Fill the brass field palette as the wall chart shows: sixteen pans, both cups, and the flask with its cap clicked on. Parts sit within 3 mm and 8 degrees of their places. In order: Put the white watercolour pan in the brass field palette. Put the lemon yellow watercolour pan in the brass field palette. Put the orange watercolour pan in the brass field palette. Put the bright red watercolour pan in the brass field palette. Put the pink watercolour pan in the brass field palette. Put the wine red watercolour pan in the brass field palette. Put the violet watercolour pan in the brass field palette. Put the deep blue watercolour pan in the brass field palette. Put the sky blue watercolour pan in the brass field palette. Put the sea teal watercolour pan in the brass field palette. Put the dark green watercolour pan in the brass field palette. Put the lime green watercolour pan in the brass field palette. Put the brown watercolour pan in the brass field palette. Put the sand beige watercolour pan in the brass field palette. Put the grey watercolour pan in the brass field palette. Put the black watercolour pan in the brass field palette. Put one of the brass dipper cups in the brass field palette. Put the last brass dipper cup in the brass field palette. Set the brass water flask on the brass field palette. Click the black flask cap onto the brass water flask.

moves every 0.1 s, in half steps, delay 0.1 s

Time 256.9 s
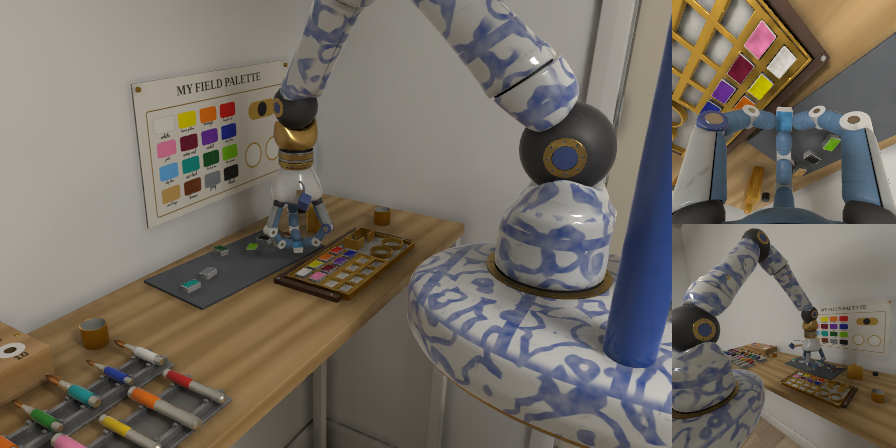C522 R485611493500600500406500535017t500482633i515510633m487507632e519486454

R545498444500558498500
R543502446498556498500
R543506448498556500500i497496497m501500499
R535508459500544500500
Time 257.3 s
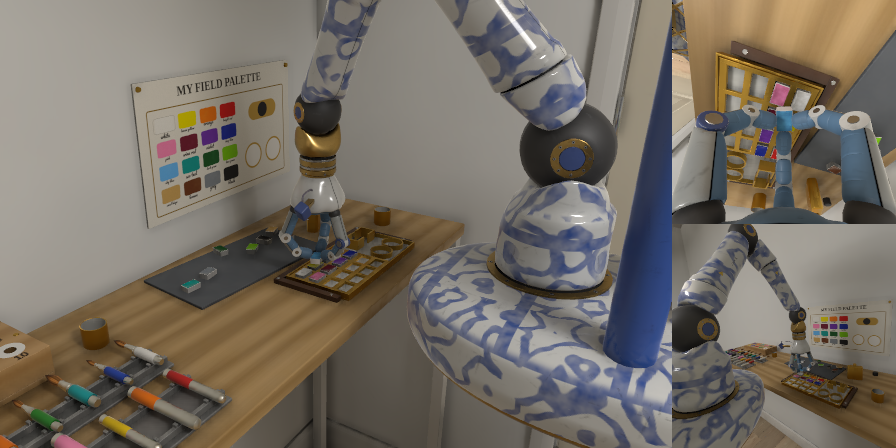C522 R495611481500600500431500572017t500482633i515509634m487507632e523481445

R525510470500532498500
R513506484
R503502494498504500500
hold
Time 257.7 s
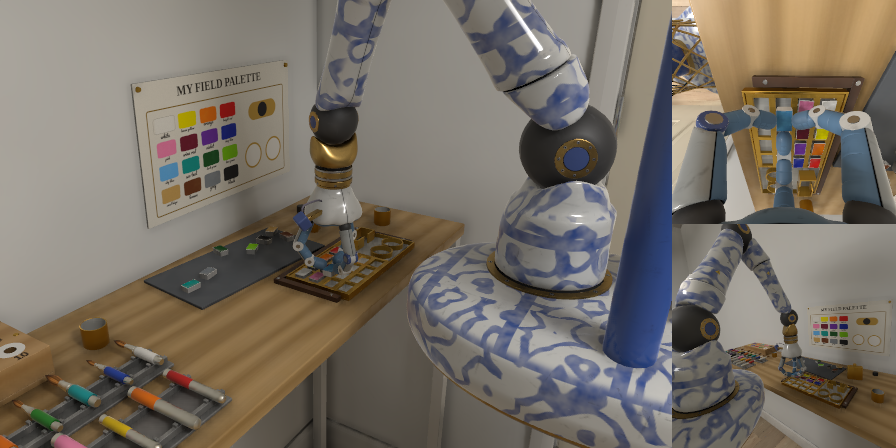C522 R500613475501600500451500587017t500482633i515510633m488507632e524480441

R500500500
R500502500500500500500
R500514500500502500500
R500526500t500502499i498497498
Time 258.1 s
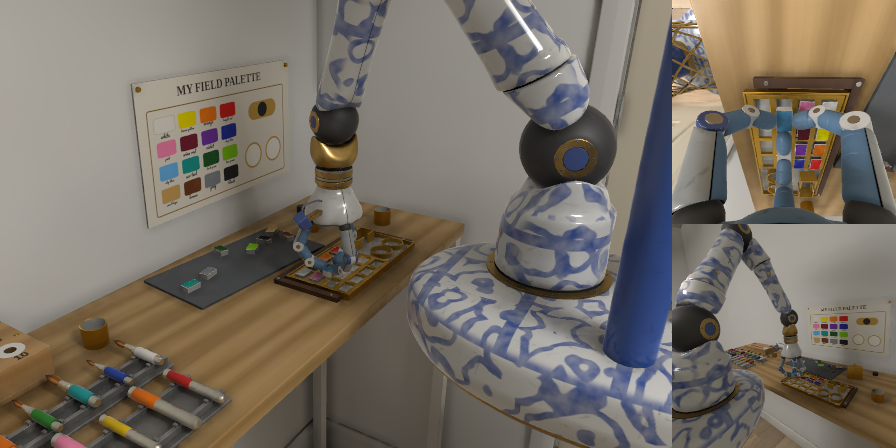C522 R500613474500600500451501587017t500482633i515510633m488507632e524480442

R500522500500502500500t500501500i499499500
R500512500t500499500i501500500m499500500
R500504500t500498500i501501500m498501500
Rt500497500i502501500
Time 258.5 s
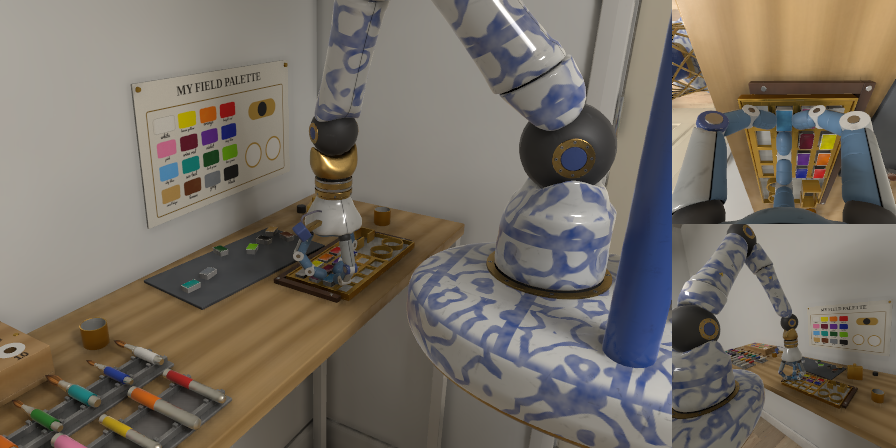C522 R500617474501600499452501588017t500482633i515510634m488507632e521482444

Rt500498500m496502501
R500498500i502501500
R500490500t500499499i502501499m496502500
R496482499500498500500t500499500
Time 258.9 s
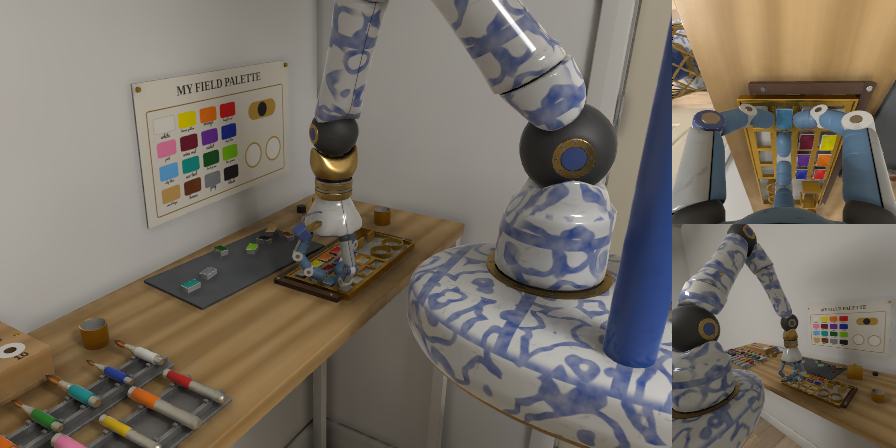C522 R500617474501600500452501588023t500480633i517511634m484509632e521482444

R478478497500490500500t500499500m498501500e500496478
R452480494500478500500
R423484490500464500500
R401488486500454500500i500499500
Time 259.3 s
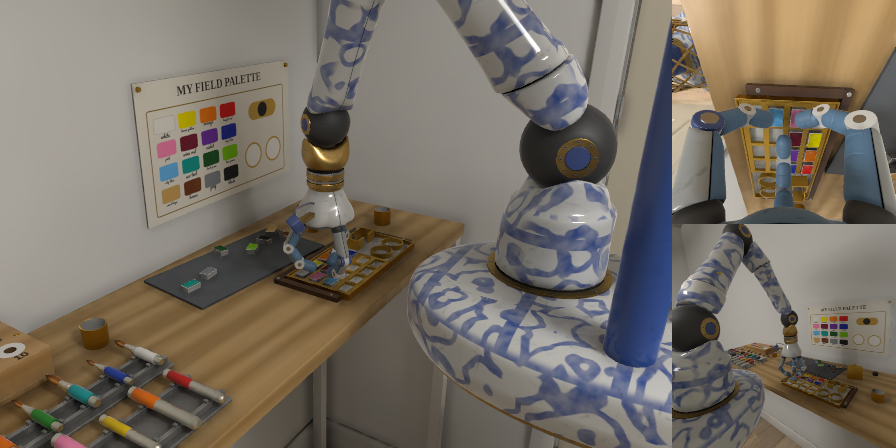C522 R495613474500600500445501584026t500479633i518511633m482510632e521481440

R391492487500450500500
R389494486500448500500
R391496487500448502500
R391498485500448502500
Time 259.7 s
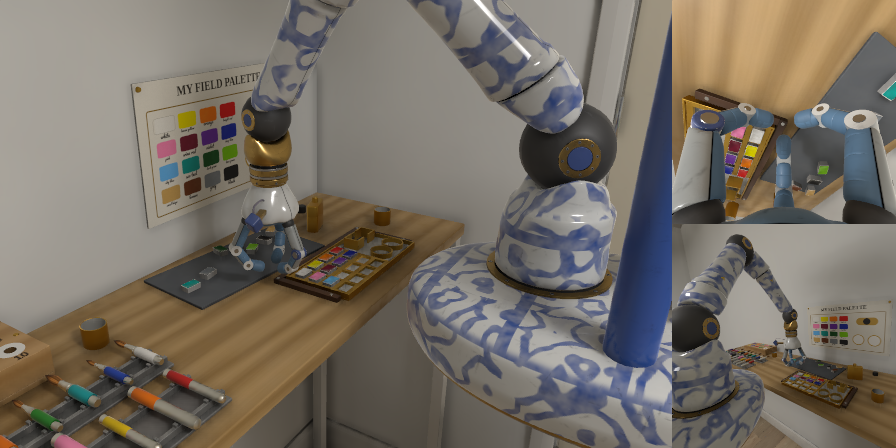C522 R472611471501600500419501558026t500479633i518511633m482510632e513488438

R393500487500450502500
R399504488500452502500
R419508489500462502500
R442510493500474502500
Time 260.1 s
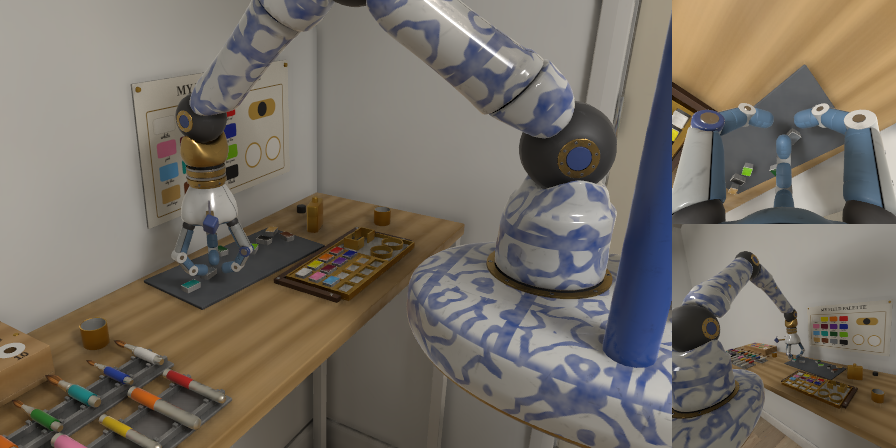C522 R449611468502600500403502524026t500479633i518510633m482510632e505498439

R470508497499486504500
hold
hold
R500498500500500500500
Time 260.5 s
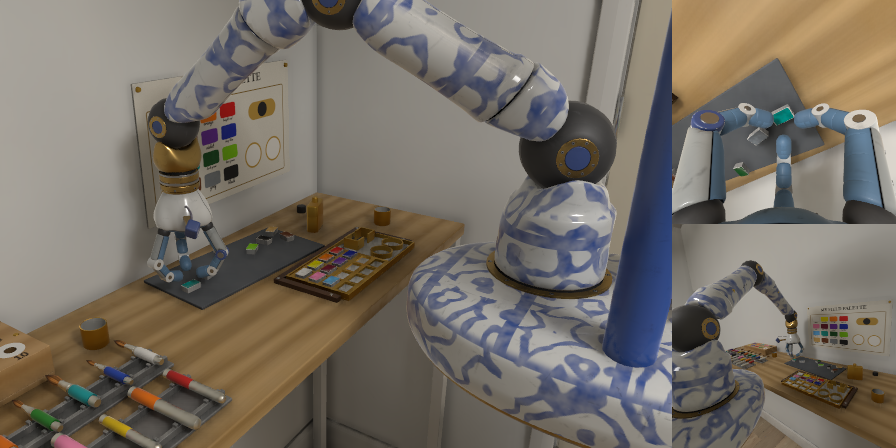C522 R441613467501600500401501511026t500479633i518510633m482510632e501503440

hold
hold
R500512500502500500500
R500524500
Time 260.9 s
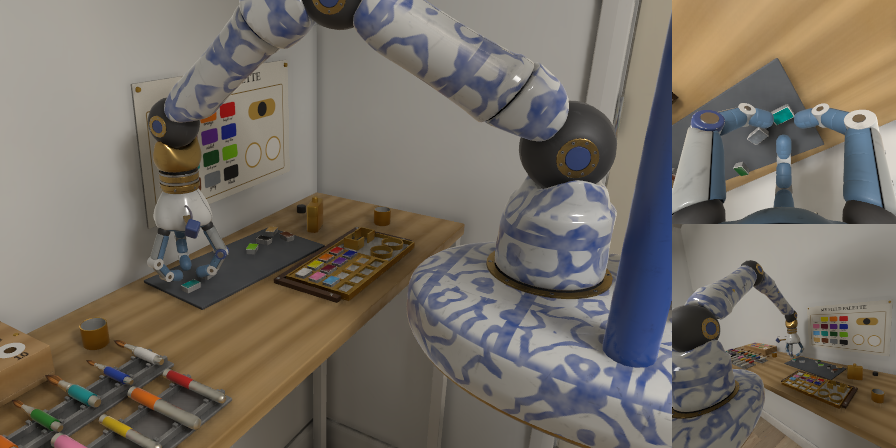C522 R441613467501600500401501511026t500479633i518510633m482510632e501503440

R500524500
R500516500
R500510500
Rt500503500i498499500m502499500
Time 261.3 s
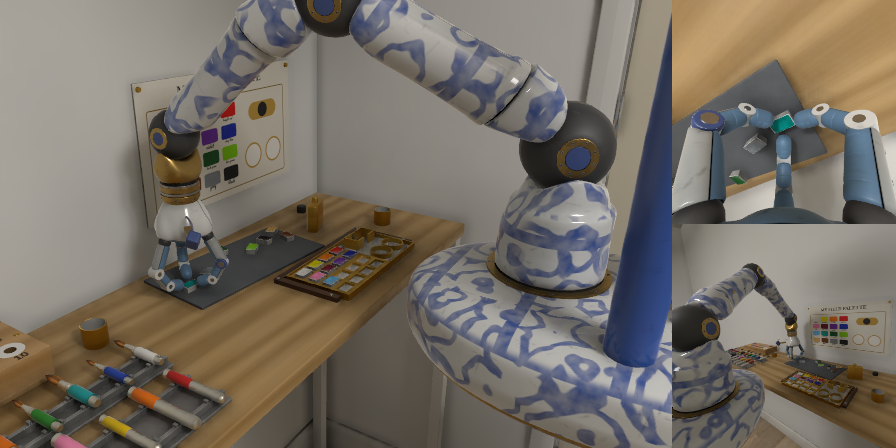C522 R441617467501600500401501511026t500479633i518510633m482510632e500505440

Rt500505500i496498500m504498500
Rt500505500i496498500
Rt500504500i496498500m504498500
Rt500499500i496498500m500499500
